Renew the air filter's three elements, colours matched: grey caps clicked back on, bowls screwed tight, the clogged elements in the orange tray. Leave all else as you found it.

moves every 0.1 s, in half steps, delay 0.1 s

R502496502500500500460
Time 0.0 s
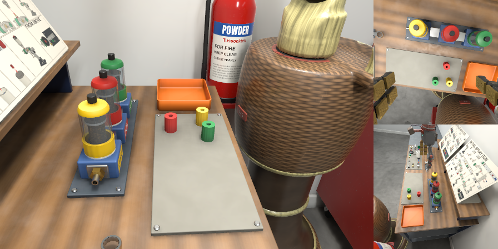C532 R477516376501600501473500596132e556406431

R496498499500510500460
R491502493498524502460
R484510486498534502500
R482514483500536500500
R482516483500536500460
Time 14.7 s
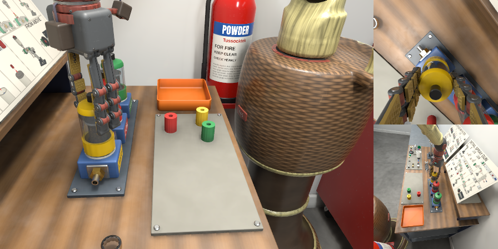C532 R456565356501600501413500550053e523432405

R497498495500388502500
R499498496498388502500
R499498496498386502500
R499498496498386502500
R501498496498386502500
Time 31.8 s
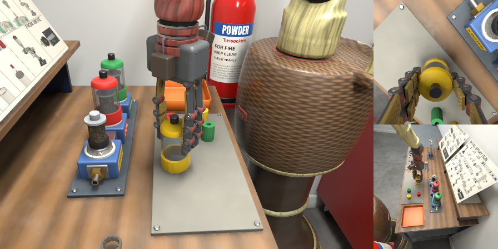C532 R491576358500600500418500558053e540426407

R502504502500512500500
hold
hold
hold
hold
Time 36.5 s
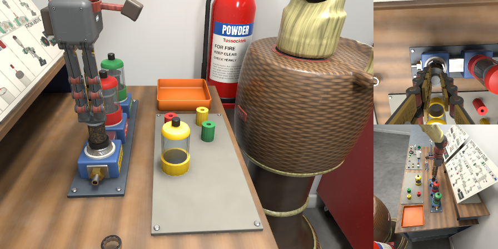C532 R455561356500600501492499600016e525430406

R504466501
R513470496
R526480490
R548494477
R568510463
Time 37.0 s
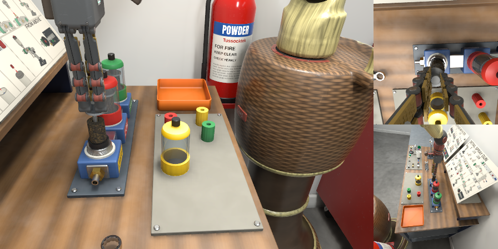C532 R458555354500600500492500600016e528427408

R581524455
R585536454
R583550455
R579558459
R570568463
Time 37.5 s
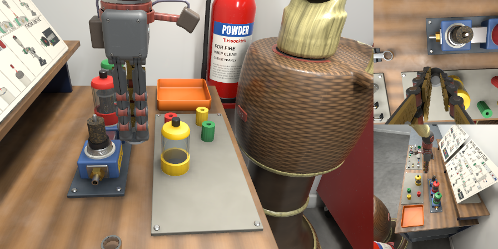C532 R477563343499600501492499600016e535427401

R561576468
R544576478
R526570488
R510550497
R504532503
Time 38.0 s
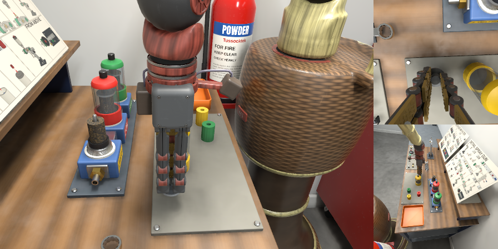C532 R491583335500600501492499600016e535436391

R501516504
R502508502498500500516
R502502502
hold
hold
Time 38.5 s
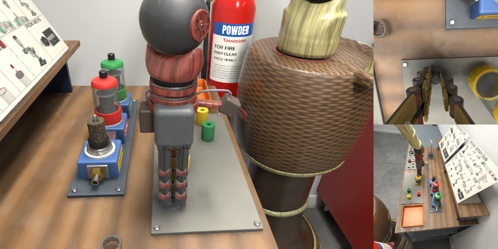C532 R491588335500600500492500600017e534439389

hold
hold
hold
hold
R502484502500500502511
R502466502
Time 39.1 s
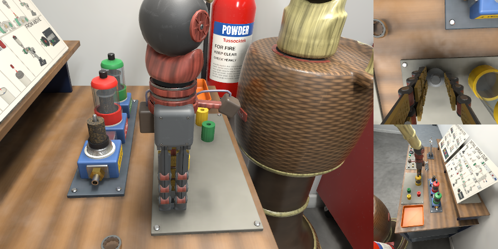C532 R491588335500600500492500600032e534439389

R500438502
R497416504
R489400508
R477396517
R456402528
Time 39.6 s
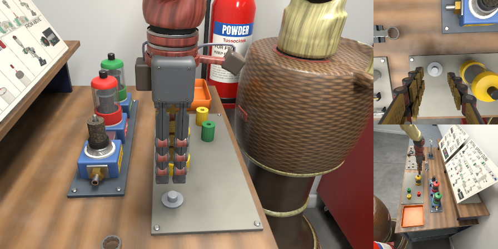C532 R489570336499600500491500600043e538430395

R440414538
R425430544
R418446551
R411468554
R411488556
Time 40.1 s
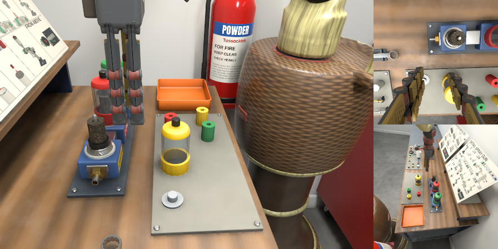C532 R471552346500600499492501600043e537423406

R423512548
R440530538
R466548523
R486558512
R497558506
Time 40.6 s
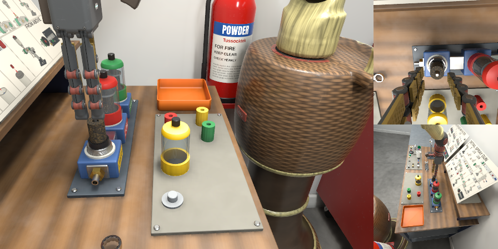C532 R456559355501600500492500600043e526428407

R499548504
R501534504
R502520502
R502506502
hold
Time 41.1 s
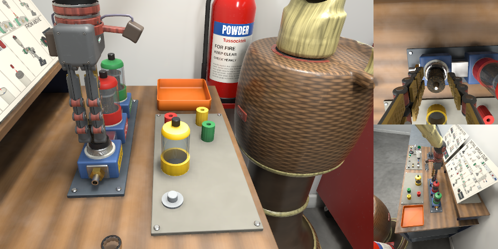C532 R455569356500600500492500600043e522434405

Re486500488
R502496502500500500473
hold
hold
hold
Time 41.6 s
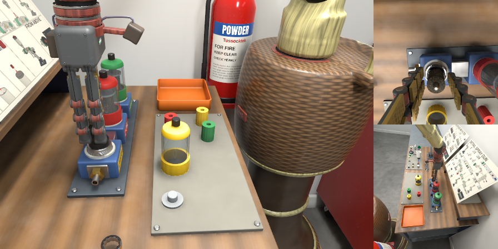C532 R455570356500600500492500600043e521433404

hold
hold
hold
hold
hold
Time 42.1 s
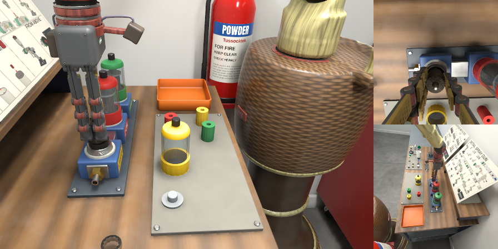C532 R455570356500600500492500600028e521433404

hold
R502484502
R502466502
R502440502
R502424502
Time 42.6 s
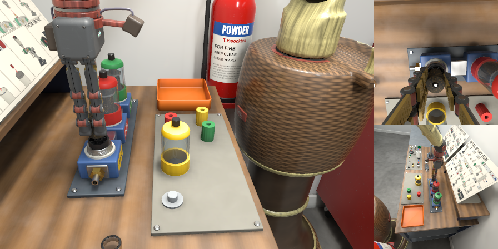C532 R455565356500600500492500600028e522432405

R503422505
R507430509
R515448524
R524464544
R539482570
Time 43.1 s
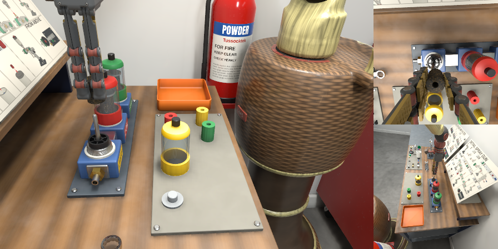C532 R457549359499600500492500600028e529424410

R550494588
R557506597
R557514595
R555522595
R553526594
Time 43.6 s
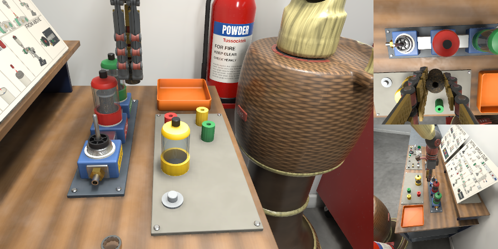C532 R470551381499600499492501600028e540416423

R553528594
R553528594
R553530594
R555532595e516492527
R554532592e512494526
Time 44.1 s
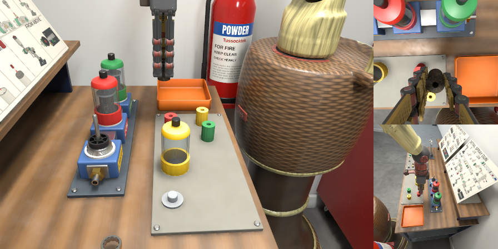C532 R484559405500600499492501600028e548412433

R554532592e510498526
R554536592e510502526
R552536592e507504525
R548532586e503504523
R544528575e499504520
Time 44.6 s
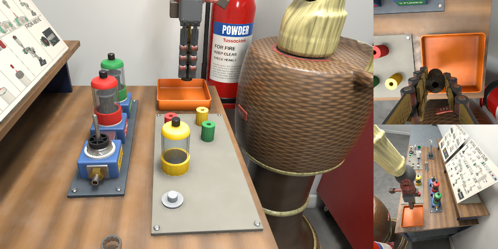C532 R497569429500600499492501600028e553411441

R532520557e496504514
R519512537e495504507
R510504518e496504501
Re496502499
hold
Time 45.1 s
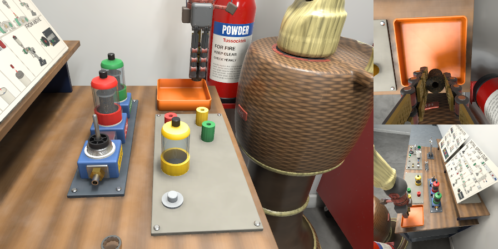C532 R504573439500600499492501600028e553412445

hold
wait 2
R501508496
R501520490
R501544492500498500500
R500558498
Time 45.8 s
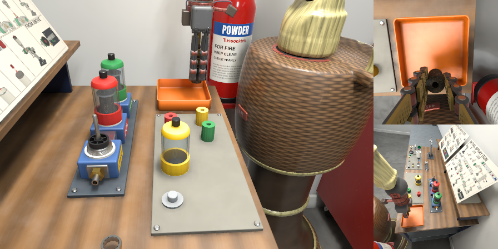C532 R504575438500600500492500600028e551413444

R504552501500498500500
R502534502500498502500
R504518503500498502500
R504512503500498502512
hold
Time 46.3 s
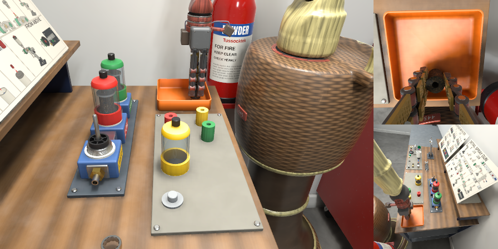C532 R503587438500600500490500599028e539419442

hold
hold
hold
hold
hold
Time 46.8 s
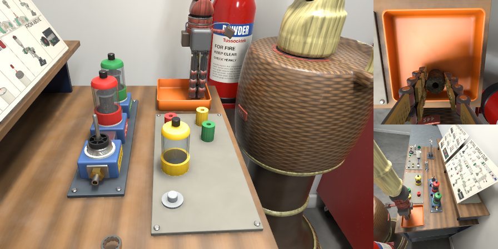C532 R504588438500600500489500599034e538420442

hold
hold
hold
R502486502
R502470500500500498504
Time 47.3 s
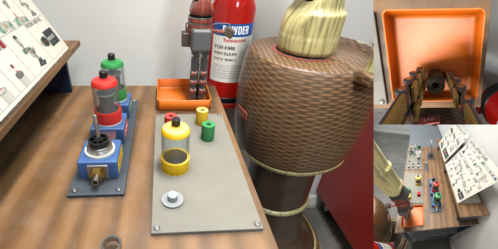C532 R504588438500600500489500599040e539420442

R502452500
R502442498500502500500
R502442484
R505452466
R505468438
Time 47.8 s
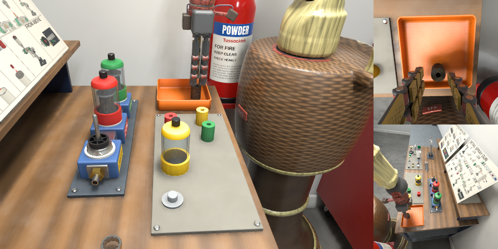C532 R504575435499600500490500599044e550414443

R504478416498502498500
R508490400
R511498396
R510504402498500500500
R508504414
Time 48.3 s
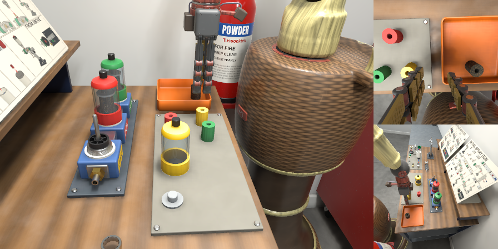C532 R505572412500600501491499600044e553412435

R507504436496502499500
R504502460
R502502484
R503500496
hold
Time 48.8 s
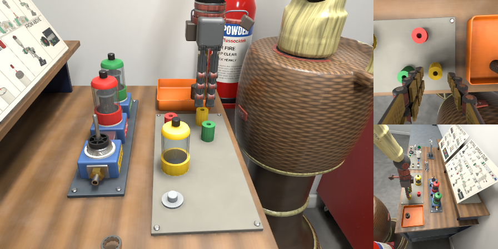C532 R506573400500600501492499600044e551414429

hold
R502510502
R502526502
R502546502
R502554502
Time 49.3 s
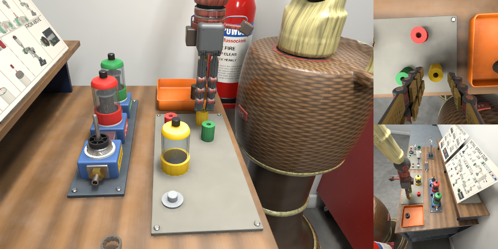C532 R506577400500600500492500600044e549415427

R502546502
R502528502
R504510503
hold
hold
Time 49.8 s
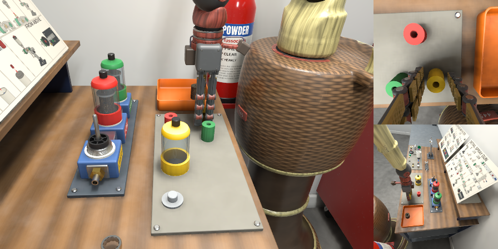C532 R507586400500600500492500600044e541421422

R500498502500500500473
hold
hold
hold
hold
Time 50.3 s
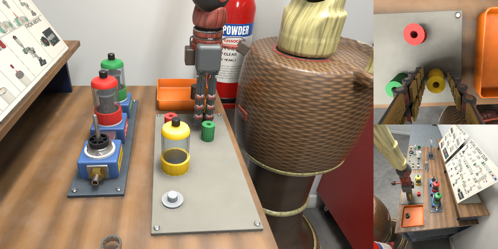C532 R506587400500600500492500600041e541421422

hold
hold
hold
hold
hold
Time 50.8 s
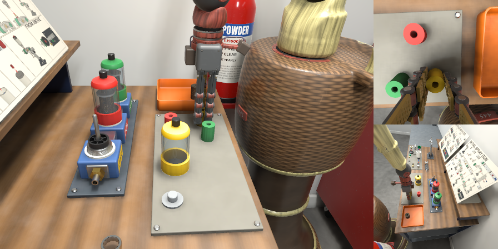C532 R506586400500600500492500600028e541421422

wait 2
R502484502
R500466500
R491442493
R478426483
R458420468
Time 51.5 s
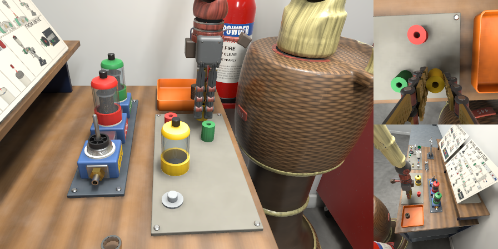C532 R506581399500600500492500600027e546418425

R444420454
R435426444500500500500
R432434442
R428444439
R424448437
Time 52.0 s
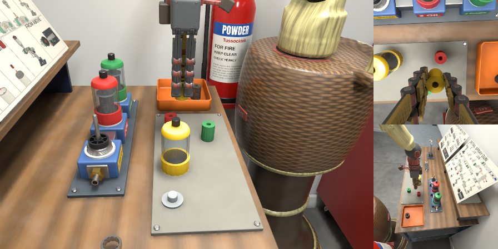C532 R492562387500600500492500600027e549413426

R422456434
R422464434
R421476432
R419484432498500502500
R424498437
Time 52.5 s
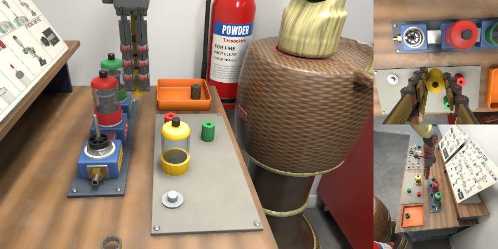C532 R471552369500600501492499600027e538418417

R435508446
R455512461
R473508476
R489502492
hold
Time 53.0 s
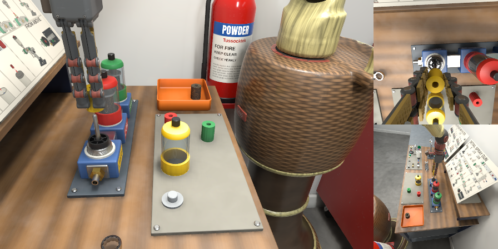C532 R456554356500600500492500600027e527426408

hold
R502498502
hold
hold
hold
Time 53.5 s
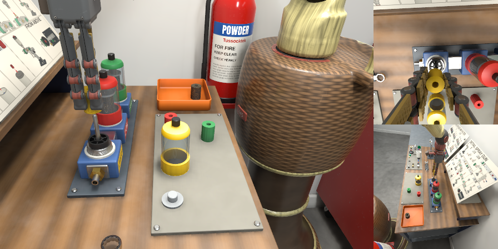C532 R455554356500600500492500600027e527426408

R502496502
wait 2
R502502502
R503506505
R503510505
R501514504
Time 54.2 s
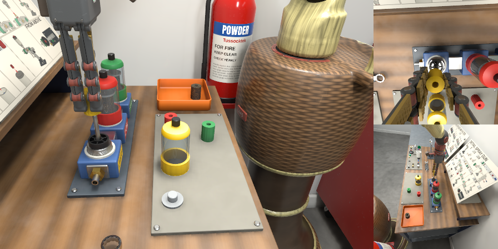C532 R455555356500600500492500600027e526427408

R502522502
R502528502
R502536502
R500538502
R502534502
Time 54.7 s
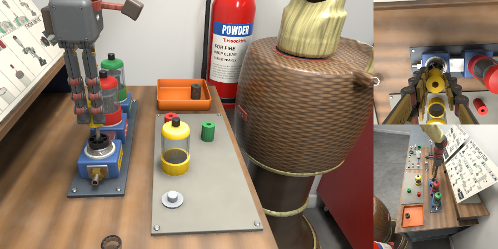C532 R455562356500600500492500600027e524430406

R502526500
R502520500
R500512502
R500504502
hold
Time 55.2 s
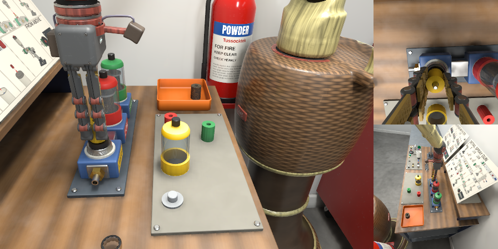C532 R455570356500600500492500600027e521433404

hold
R502498500500500500516
hold
hold
hold
hold
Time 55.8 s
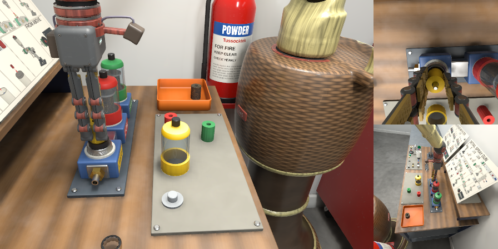C532 R455570356500600500492500600028e521433404

R502498502
hold
hold
hold
hold
